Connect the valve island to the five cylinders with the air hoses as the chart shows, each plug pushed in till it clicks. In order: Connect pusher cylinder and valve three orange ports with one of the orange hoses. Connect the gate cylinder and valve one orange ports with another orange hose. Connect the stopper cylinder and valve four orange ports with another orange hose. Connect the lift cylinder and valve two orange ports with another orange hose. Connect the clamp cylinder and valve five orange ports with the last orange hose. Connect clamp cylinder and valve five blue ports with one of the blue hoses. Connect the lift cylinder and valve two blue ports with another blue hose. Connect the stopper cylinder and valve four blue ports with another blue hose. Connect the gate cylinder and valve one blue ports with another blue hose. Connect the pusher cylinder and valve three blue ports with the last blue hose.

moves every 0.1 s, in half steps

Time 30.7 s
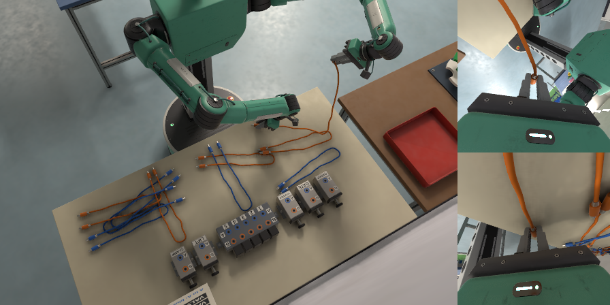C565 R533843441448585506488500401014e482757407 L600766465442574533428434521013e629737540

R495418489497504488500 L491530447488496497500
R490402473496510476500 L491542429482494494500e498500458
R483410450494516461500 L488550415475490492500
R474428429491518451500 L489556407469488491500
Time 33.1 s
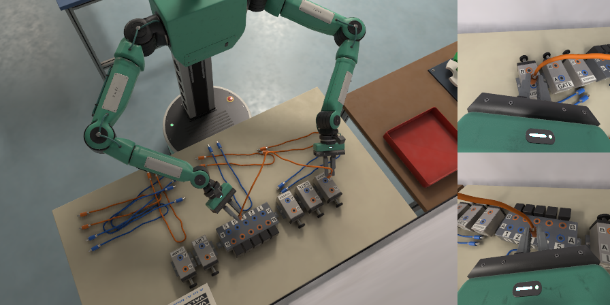C565 R510824330566549444435500424014e388769390 L600824372507557418400500491013e621768504

L498498502
hold
hold
hold
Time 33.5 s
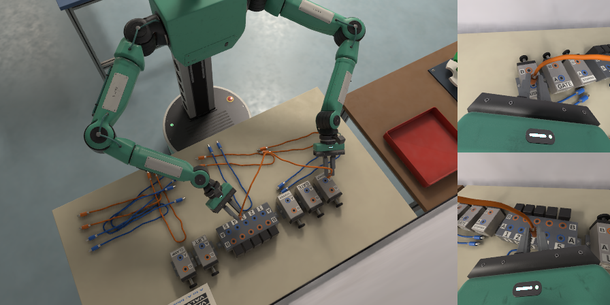C565 R510824330566549444435500424014e388770390 L599824372507557418400500491013e621768503

R502498502 L500498502
R502498502 L502498502
R502498502
hold
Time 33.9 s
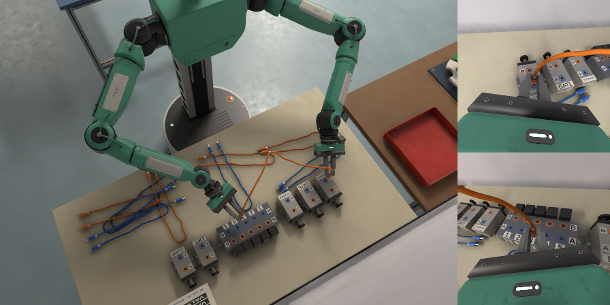C565 R511824330566549444435500424014e388770389 L600825372507557418400500491013e621768503

hold
hold
hold
hold
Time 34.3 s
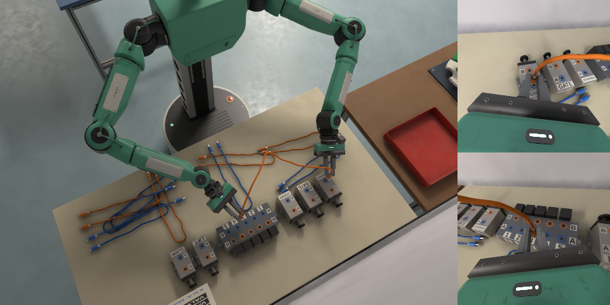C565 R511824330566549444435500424014e389770389 L600825372507557418400500491013e621768503

hold
hold
hold
hold
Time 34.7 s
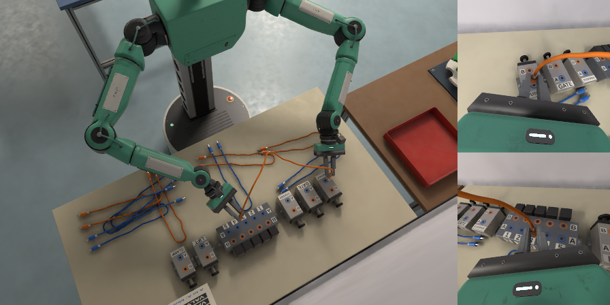C565 R511824330566549444435500424014e389770389 L600825372507557418400500491013e621768503

hold
R507498493
R514500483 L500498500
R524502474502502502500 L503498490
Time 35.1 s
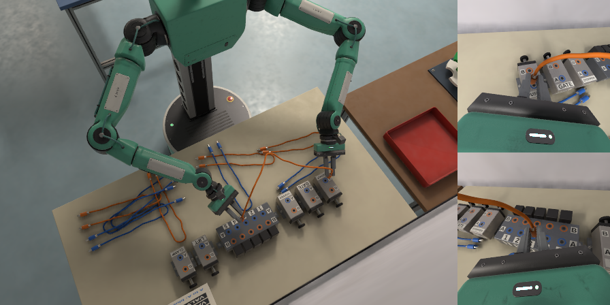C565 R513824328566550444435500424014e391770389 L600825371507557418400500491013e621768503

R531502467504502504500 L506500476
R534502463504500504500 L511502463
R529504465504500504500 L514504455498500500500
R520506476e549480489 L512506461e480498458
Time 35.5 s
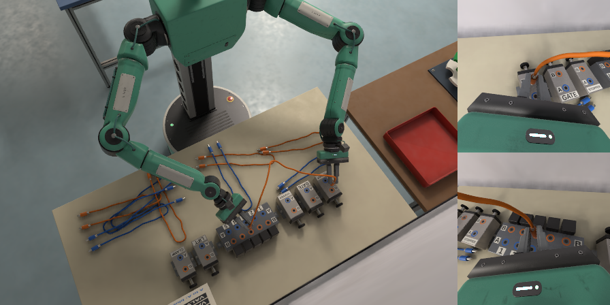C565 R520826320564553445435501424014e401766386 L603826363507557418400500492013e618768497

R511508487502500502500e535492493 L506510474
R504512496e520504498 L503512490
R500516502e518512498 L498518500
R500522502 L500522502
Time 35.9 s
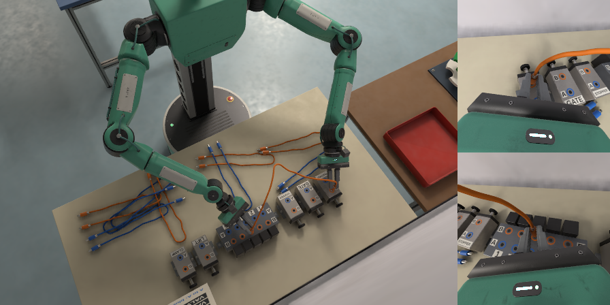C565 R521829319564554445435501424014e405766385 L603829360507556418400500492013e616769493

R500526502 L500524502
R498522502 L498522502
hold
hold
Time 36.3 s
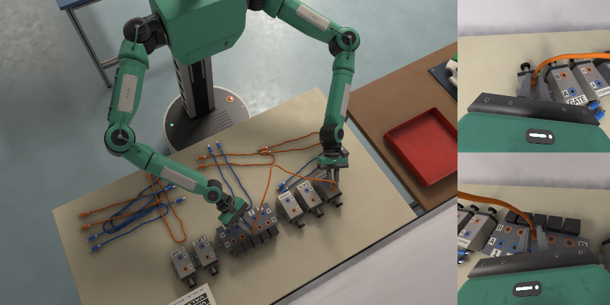C565 R521830319565553445435501424014e405769386 L604831360507555417400500492013e615772493

hold
hold
R498522502 L500520502
R498530502504500504500 L500530504504500498500
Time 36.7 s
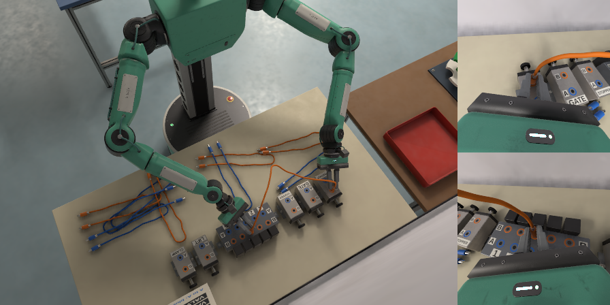C565 R521831319565552445435501424014e405770386 L604831361507555417400500492013e615772493

R498536502 L500536504
R498540502 L500540502
R496532504 L500532504
L500532504508500501500
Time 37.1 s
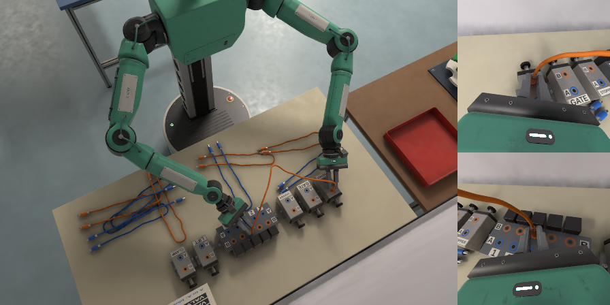C565 R521832319565552445435500424014e406771386 L603832360507554416400500492013e614774493

R496524504 L500524504
R498516502 L500514504
R498506502 L500506504
R498500502 L500498504e501478492
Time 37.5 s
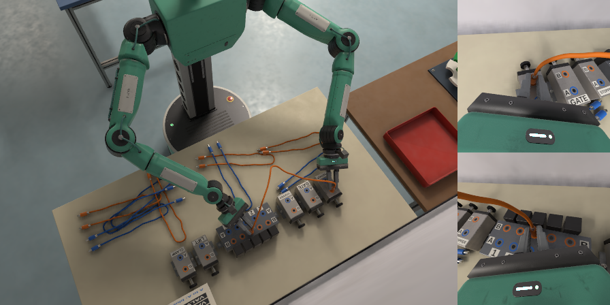C565 R521832319564554445435501424014e406770386 L604832360507556417400500492013e615773493

R498498502 L500496504
hold
hold
hold
